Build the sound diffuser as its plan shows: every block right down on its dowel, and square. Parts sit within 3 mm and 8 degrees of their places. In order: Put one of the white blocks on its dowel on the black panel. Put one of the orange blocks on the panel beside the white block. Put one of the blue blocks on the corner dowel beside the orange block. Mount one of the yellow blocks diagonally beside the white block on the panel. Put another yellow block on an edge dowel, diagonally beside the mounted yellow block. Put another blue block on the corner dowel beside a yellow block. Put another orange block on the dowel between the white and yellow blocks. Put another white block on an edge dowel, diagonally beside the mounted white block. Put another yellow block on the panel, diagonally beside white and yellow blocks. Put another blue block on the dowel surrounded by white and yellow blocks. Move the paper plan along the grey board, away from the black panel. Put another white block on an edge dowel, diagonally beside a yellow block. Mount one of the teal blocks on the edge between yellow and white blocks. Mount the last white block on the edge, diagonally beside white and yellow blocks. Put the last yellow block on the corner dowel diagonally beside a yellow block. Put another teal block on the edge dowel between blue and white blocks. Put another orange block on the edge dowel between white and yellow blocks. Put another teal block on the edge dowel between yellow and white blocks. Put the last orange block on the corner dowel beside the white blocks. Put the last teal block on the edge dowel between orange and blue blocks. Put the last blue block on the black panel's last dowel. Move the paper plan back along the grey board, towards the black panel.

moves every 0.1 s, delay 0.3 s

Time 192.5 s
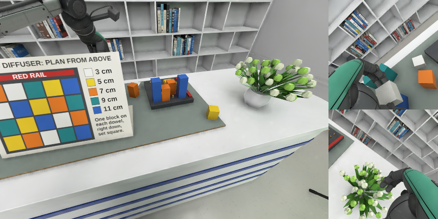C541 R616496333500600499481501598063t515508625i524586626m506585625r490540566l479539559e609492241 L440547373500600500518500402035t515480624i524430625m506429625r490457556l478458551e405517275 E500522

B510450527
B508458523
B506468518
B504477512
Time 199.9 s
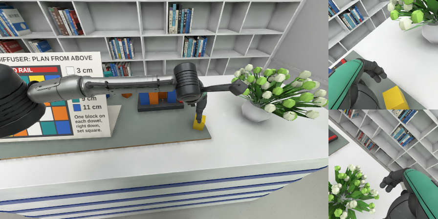C541 R615496333500600499481501598063t515508625i524586626m506585625r490540566l479539559e609492241 L535577328523597503468511406062t515492625i524415625m506414626r490459566l479461560e431530286 E500522

L500505499t500498500i500503500m500503500e501499500
L500511499t500492500i500509500m500509500e501501500
L500514499t500489500i500512500m500512500
L500513500t500489500i500512500m500512500
L500508500t500491500i500505500m500506500
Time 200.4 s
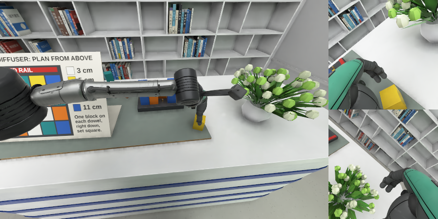C541 R615496333500600499481501598063t515508625i524586626m506585625r490540566l479539559e609492241 L535578328523597503468511406060t515491625i524416625m506416626r490459566l479461560e431530286 E500522

Lt500497500i499500500m500504500
Lt500495498i499504499m500504498
L499498500t502480494i498513497m500512495r500500497l500500498
L499490501t503466488i498520495m499518493l501500497
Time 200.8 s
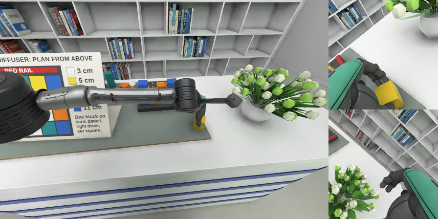C541 R615496333500600499481501598063t515508625i524586626m506585625r490540566l479539559e609492241 L535583328523597503468511406038t515480625i524427626m506427626r490459566l479461560e431532286 E500522

L499477502500499500500t503465488
L498462505i499518495m499517494r500500497l501500497
L496451508500498501500t503468490i499517496m500516495e500475498
L493445515500496500500t502472491i499515496m500514495r499500497l500500497e503473498
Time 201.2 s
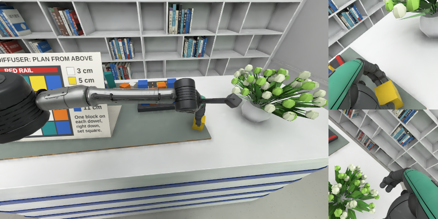C541 R615496333500600499481501598063t515508625i524586626m506585625r490540566l479539559e609492241 L535580329523597503468511406034t515479624i523430625m506430624r491459564l479461558e431530286 E500522

L491446520499495500500t502476494i498512497m500512497r499500497e503476497
L487452529499494500500t501482496i499509498m500509498l500500498e503482497
L483458536500494500500t501486497i499507498m500507498r500499497l500499498e505485498
L479467542500493500500t501490498i500505499m500505498e506490499
